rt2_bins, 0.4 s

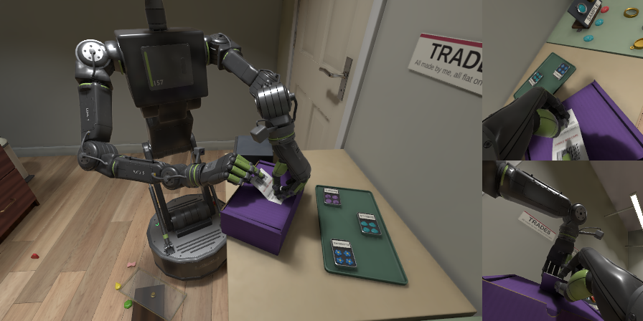R 594 72 114, 54 75 -37, 37 18 91, 0, tips 15 35 124, 16 55 126, 6 45 65, -10 42 58, -22 40 53. L 650 102 91, -19 -22 -96, -78 -56 29, 0, tips 14 -42 123, 22 -51 124, 4 -50 124, -13 -51 122, -27 -53 109. Base. Camera 981 -183 481, -73 39 -56, 47 88 0

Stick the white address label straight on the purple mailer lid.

0 128 128 128 128 128 128 217 128 123 128 128 130 127 128 127 133 128 128 132 128 127 132 128 128 128 128 128 128 255 127 129 128 128 128 128 128 128 128 128 128 128 128 128 128 128 128 128
